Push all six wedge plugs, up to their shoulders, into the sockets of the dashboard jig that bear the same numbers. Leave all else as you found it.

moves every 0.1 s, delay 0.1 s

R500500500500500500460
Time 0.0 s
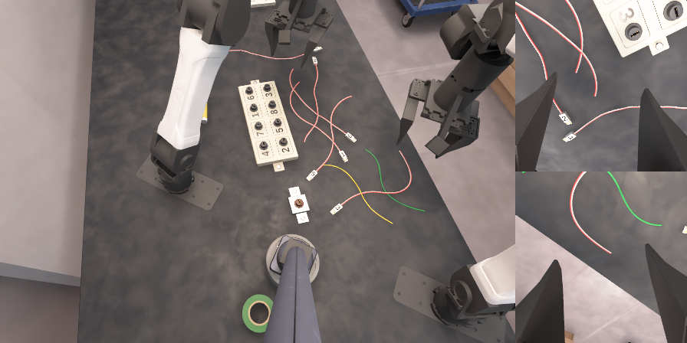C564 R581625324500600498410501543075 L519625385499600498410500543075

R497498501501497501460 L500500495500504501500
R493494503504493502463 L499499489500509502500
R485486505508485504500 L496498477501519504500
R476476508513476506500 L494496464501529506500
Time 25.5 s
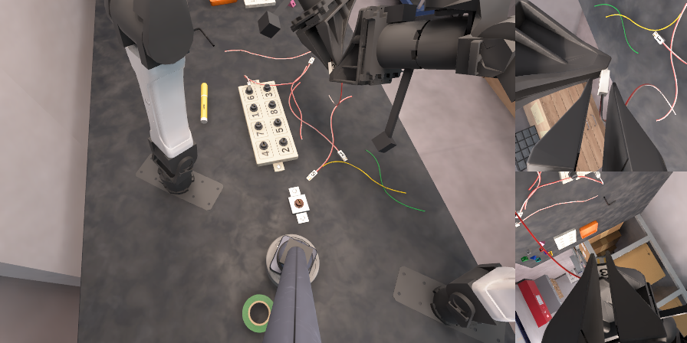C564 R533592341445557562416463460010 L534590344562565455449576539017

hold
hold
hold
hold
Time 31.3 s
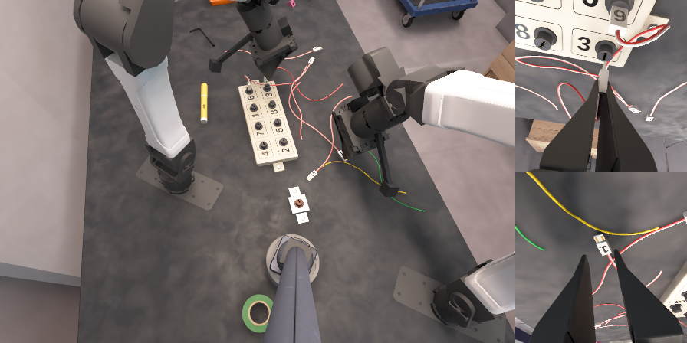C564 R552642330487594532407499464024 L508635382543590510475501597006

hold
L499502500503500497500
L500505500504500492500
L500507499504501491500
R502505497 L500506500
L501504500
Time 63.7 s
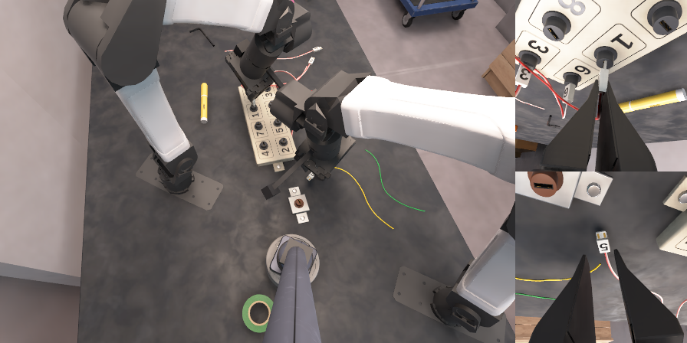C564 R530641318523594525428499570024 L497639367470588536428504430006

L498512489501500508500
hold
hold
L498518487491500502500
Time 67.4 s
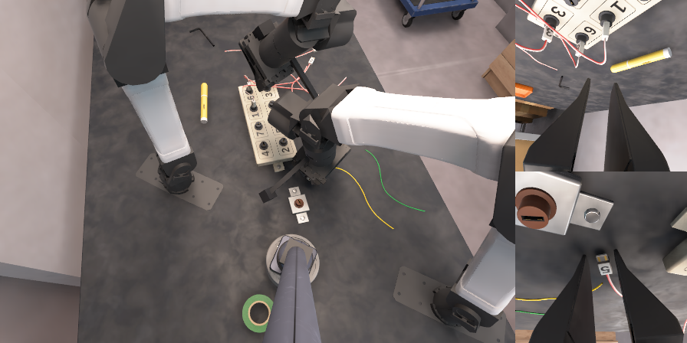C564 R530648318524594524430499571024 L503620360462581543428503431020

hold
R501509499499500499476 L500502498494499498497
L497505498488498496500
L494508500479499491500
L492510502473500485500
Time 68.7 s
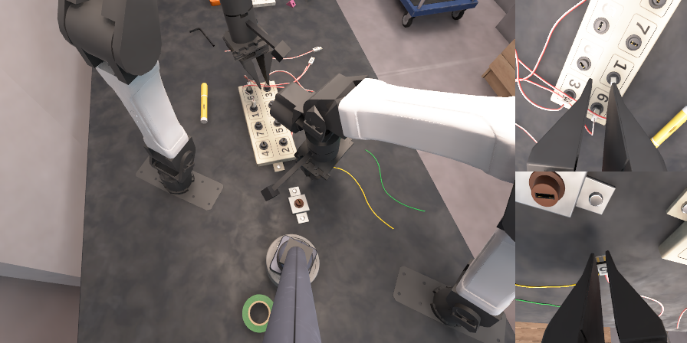C564 R530643318522595523428500570010 L504621362523597491414516452017

R497478524509473522500 L529484472503531474500
R501480523513470520500 L527483471504531473500
R505479523517470517500 L524483470505530473500
R507477523521470515500 L522484471506529473500
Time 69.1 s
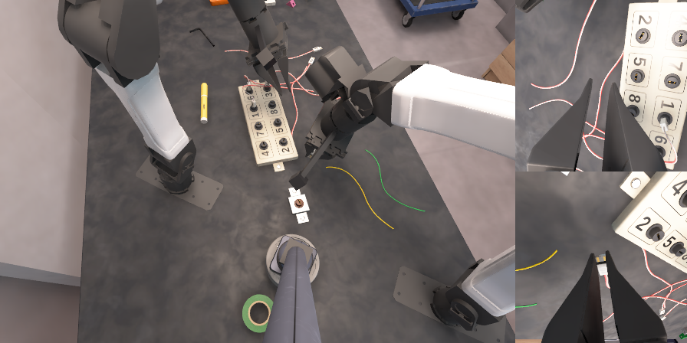C564 R529635326489594532414475545010 L516616352548585478412547490017

R510475523526471512500 L522487477505524476500
R512474521529473509500 L522491486504519480500
R514473520530476507500 L523499498502512487500
R515474517529479504500 L524505508501507493500
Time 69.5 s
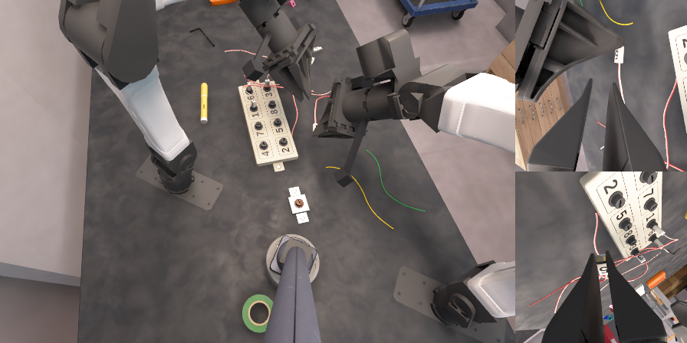C564 R532625336454575548413452492010 L526609342565566462438575524017

R513479512524484502500 L522506511
R510484507518489501500 L517503509501502497500
R506491503510494501500 L510501505
hold
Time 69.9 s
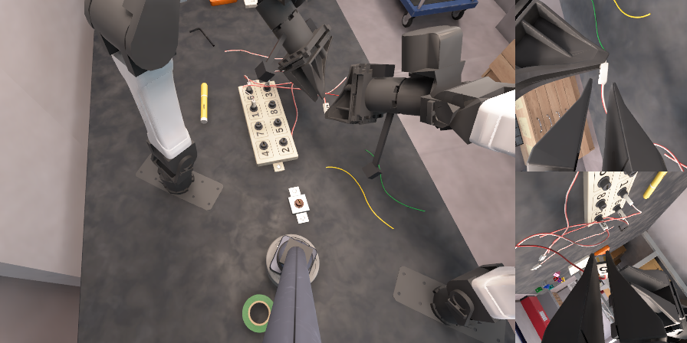C564 R537618341440556557420457458010 L533612345566563459443578528017

L504499500
hold
hold
L505502497499502500500
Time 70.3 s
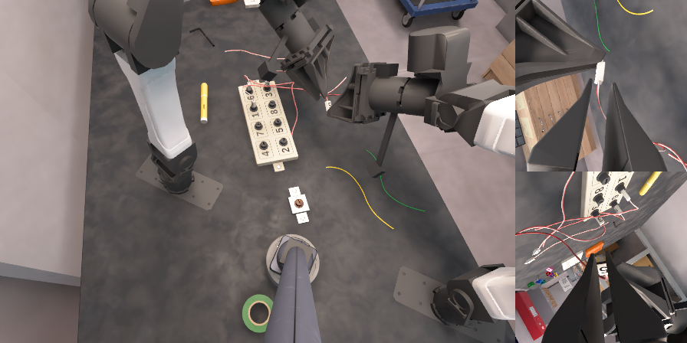C564 R537617342439555558421458456010 L533612346566563459444578528017

L507504494498503501500
L509506495
L511505499
L511505500
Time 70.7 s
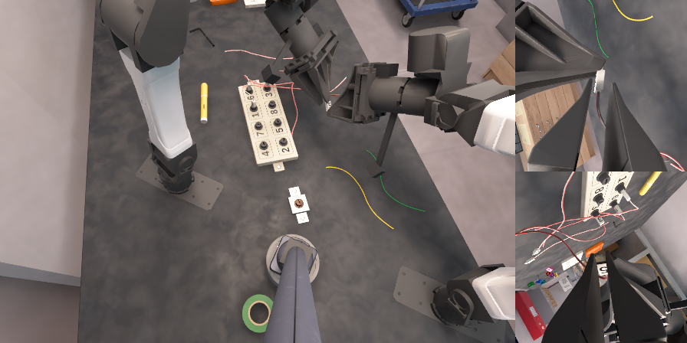C564 R537617342439555558421458456010 L535614344564563456443577528017

L509505500
hold
L504502501
hold
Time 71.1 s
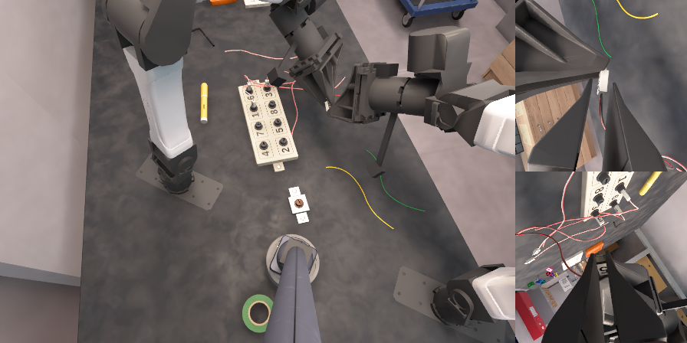C564 R537617342439555558421458456010 L538615344565563456444578528017

hold
hold
L503501501500500501483
hold
hold
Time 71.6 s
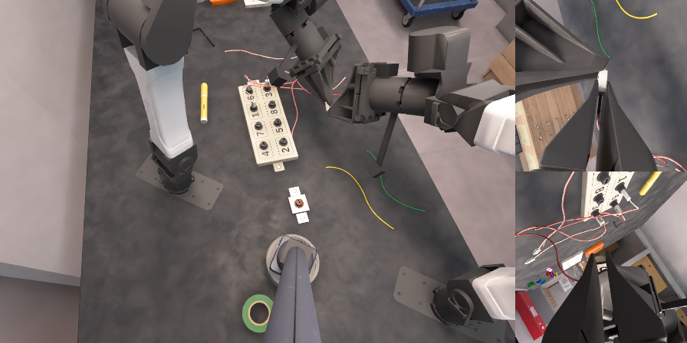C564 R537617342439555558421458456010 L538615344564563456443577528006

hold
hold
hold
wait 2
R500497499502499501514
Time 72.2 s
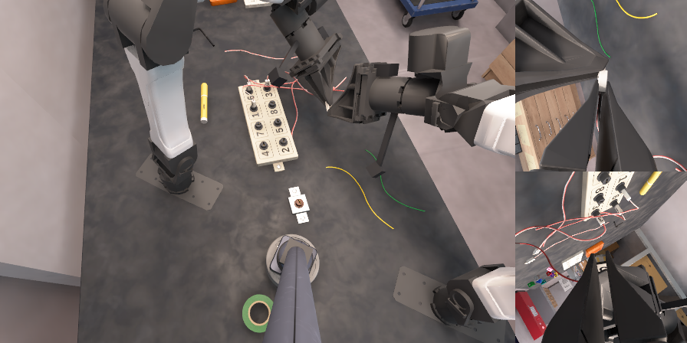C564 R537617342439555558421458456010 L538615344564563456443577528006

hold
hold
hold
R501497498
R503497496501499500500
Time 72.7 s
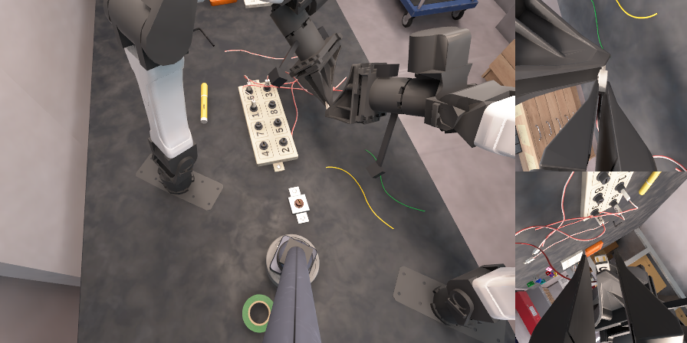C564 R537617342439554558421458456024 L538615344564563456443577528006

R507496490 L502502500500499502500
R512497482500500500500 L501504500501498504500
R514498477499500500500 L497508499503494511500
R513500479 L491513499505489520500
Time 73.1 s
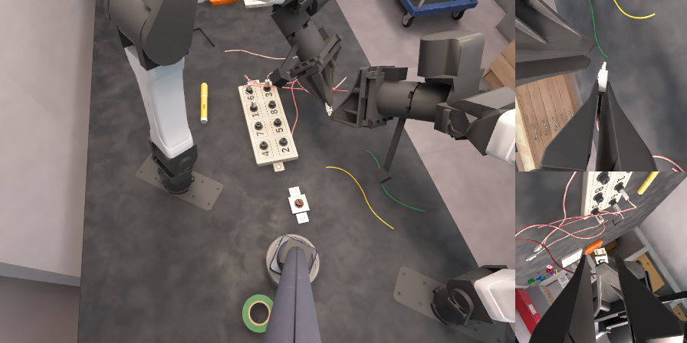C564 R540616338439554558421458455024 L538616344563566458440575528006

R509501485 L484516498509483527500
R505502491 L478516500513479531500
L473515504516475531500
R502502496 L471513509519473529500
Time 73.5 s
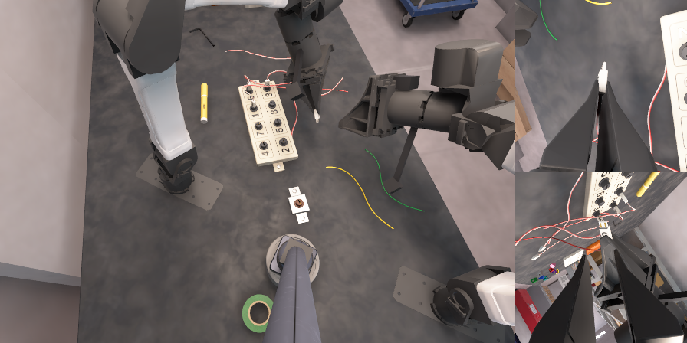C564 R543615334439554558421458455024 L533622344545586477415550520006

L468511513522472526500
L467508517525473523500
L469506519525476518500
L474505518523480513500
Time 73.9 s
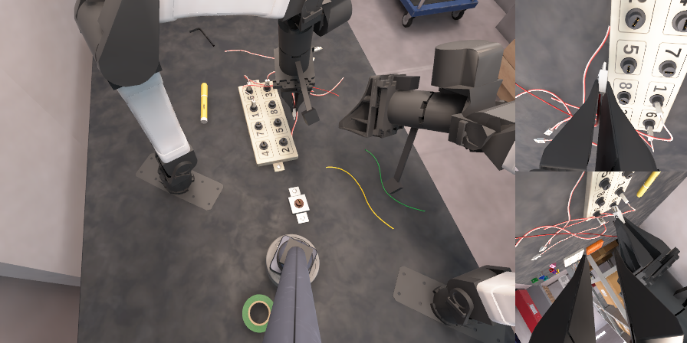C564 R543615333439554558421458455024 L520627350508598519401510490006

L481509513518486508500
L489515507511492504500
L495518503
L498515501
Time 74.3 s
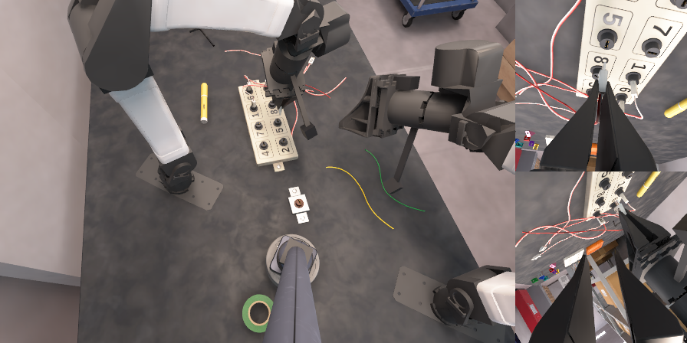C564 R543615333439554558421458455024 L514631355494592539403504475006

L499510500
L499506499501500500500
hold
hold
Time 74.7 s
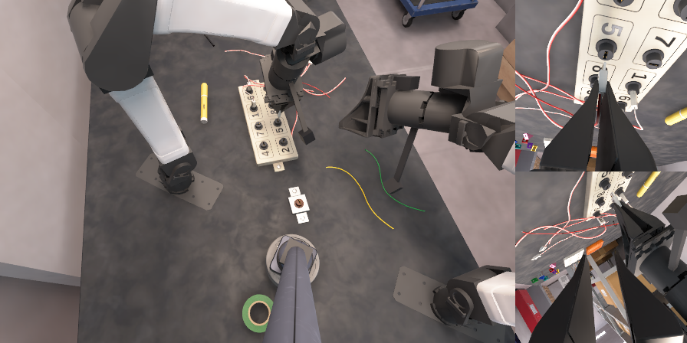C564 R543615333439554558421458455024 L514635355494592540403505475006

hold
L499506499500498501500
L499511498500497502500
L499513498500498503500
L500511499
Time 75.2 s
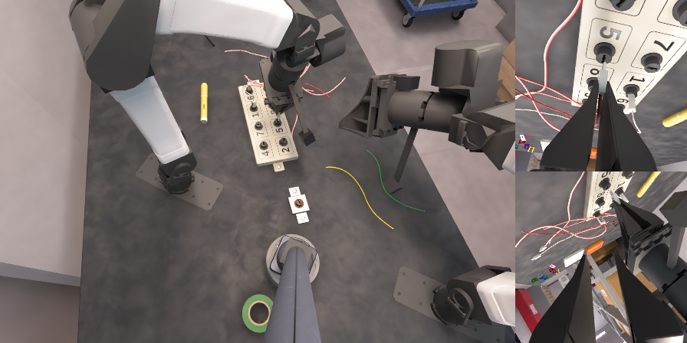C564 R543615333439554558421458456024 L514636355493592539404504474006

L500508500
hold
hold
L496506503501500501500
L494506506502501501500
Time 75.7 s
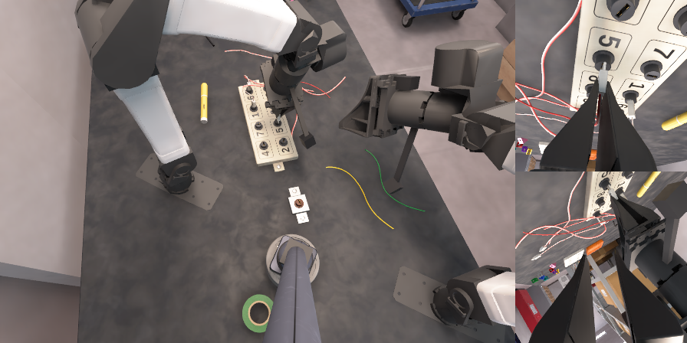C564 R543615333439554558421458456024 L514638355492592539404503473006

L494506507
L494506506503500502500
L493507502506499504500
L493507497509499505500
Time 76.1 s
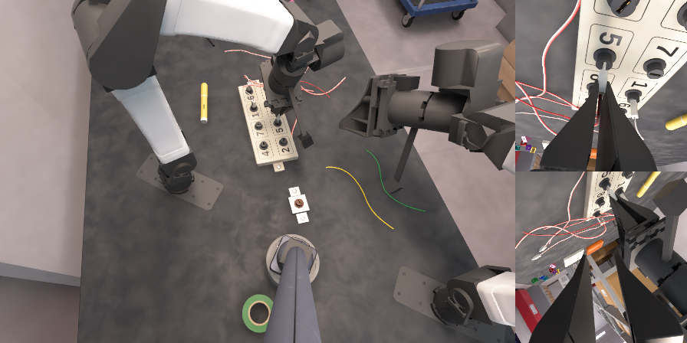C564 R543615333439554558421458456024 L513638356493591541403504475006

L491511493510500507500
L490514488507501508500
L489514488503501507500
hold
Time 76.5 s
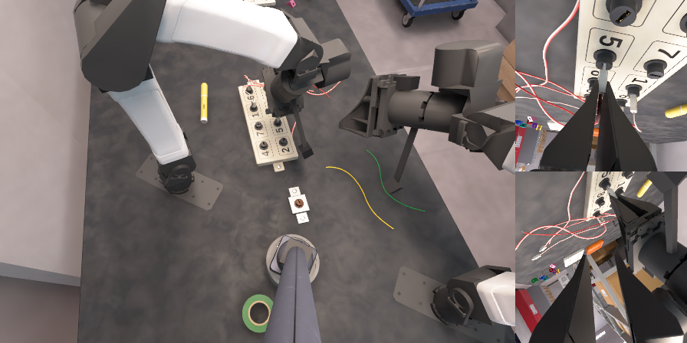C564 R543615333439554558421458456024 L514638354490585553403504475006

hold
L489514490495500505500
hold
L488515490494500505500
L485520485492499506500
L483525480489499507500
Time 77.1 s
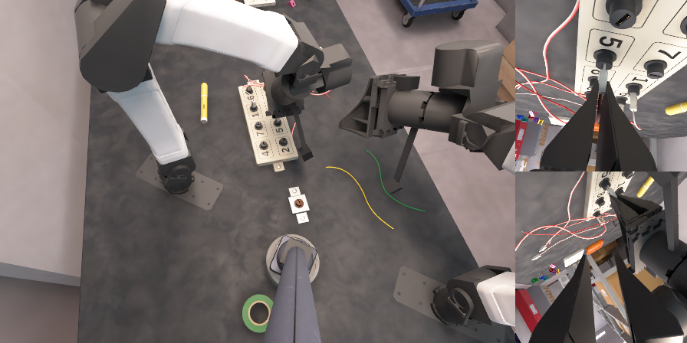C564 R543615333439554558421458456024 L514638354490583555403505475006

L480527479488499508500
L479528477487500510500
L478528475486500511500
L476528474485500511500
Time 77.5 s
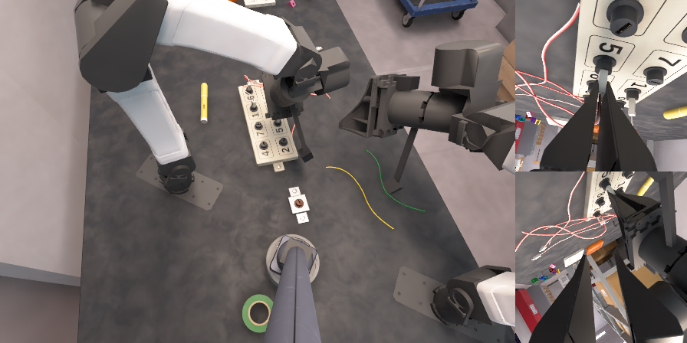C564 R543616333439554558421458456024 L514640354490583555404506474006

L475529473484500512500
L474530471483501513500
L473531470
L472531470482500513500
hold
hold
L484519482490501508500
L494508493496500503500
L499501500500499500500
L503495503502500498500
L504494504503500498500
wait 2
L503496503502500498518
L502498502501500499500
L501498500
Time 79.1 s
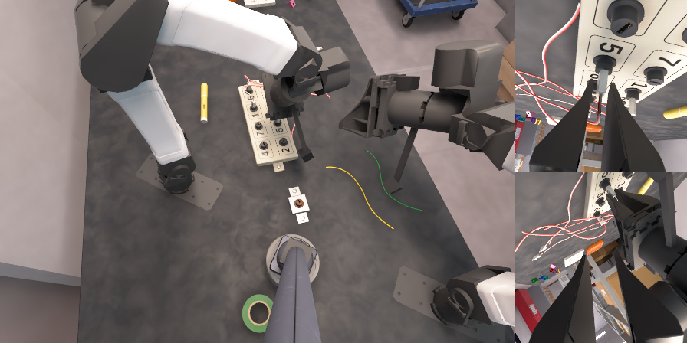C564 R543616333439554558421458456024 L514639354490582556404507473023

L501497498500500500500
L502491495
L504483491
L507472486
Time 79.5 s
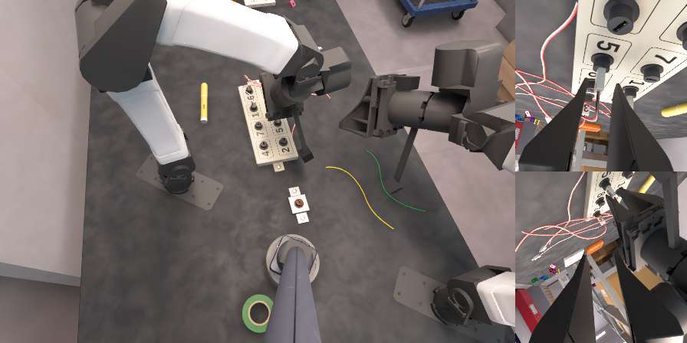C564 R543616333439554558421458456024 L514638353489583555404505473024

L508463485500501499500
L513459488498504500500
L518461495494508502500
L529474507489515505500
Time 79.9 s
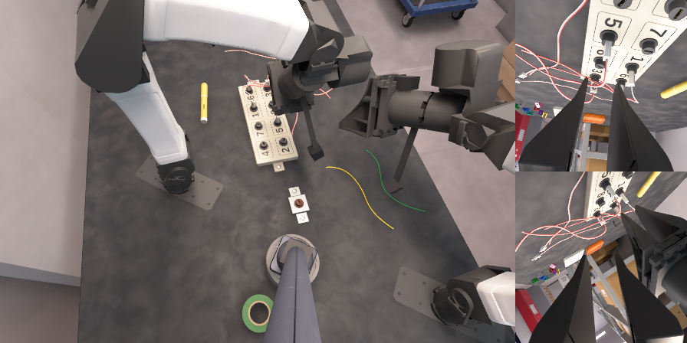C564 R543616333439554558421458456024 L517625348491584554403504476024

L538489518485522507500
L542502533484526507500
L541508543485528504500
L536511550487529501500
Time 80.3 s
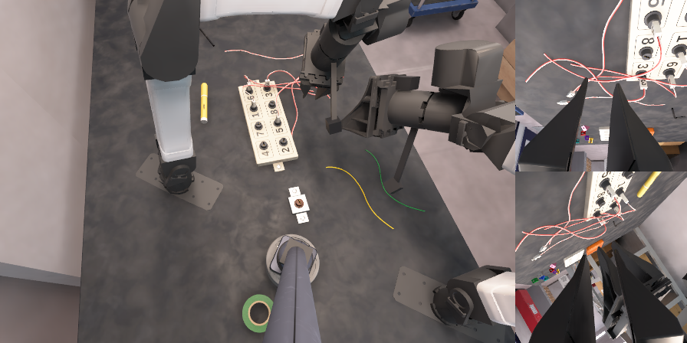C564 R543616333439554558421458456024 L532621357497592539400494507024

L532512555490529499500
L526514559493528497500
L521517561496528496500
L514520562498527495500
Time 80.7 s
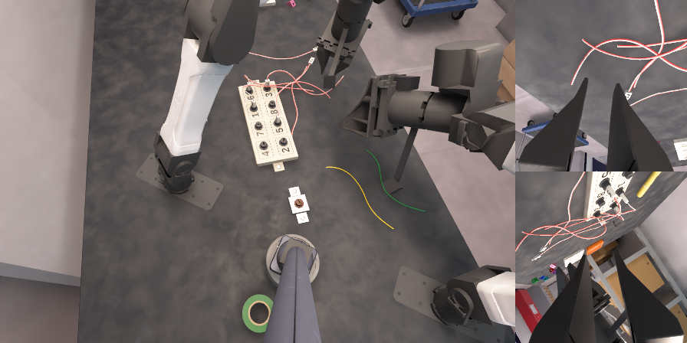C564 R543616333439554558421458456024 L542625375510596527409498541024

L510521562500526494500
L507522563503525494500
L504522563505524494500
L500524561506523494500
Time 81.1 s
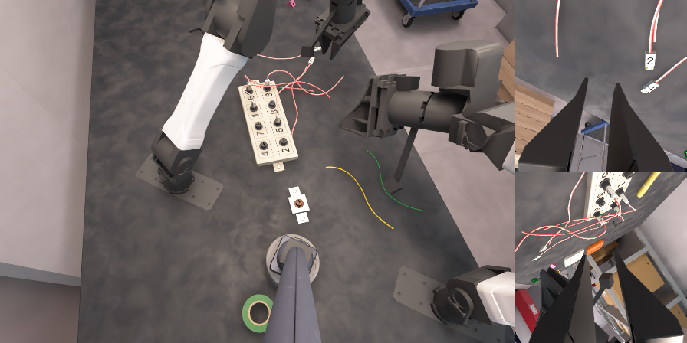C564 R543616333439554558421458456024 L547633401528594521432504573024

L497524556506521494500
L496521545505516495500
L496516532504511496500
L497510519502506498500
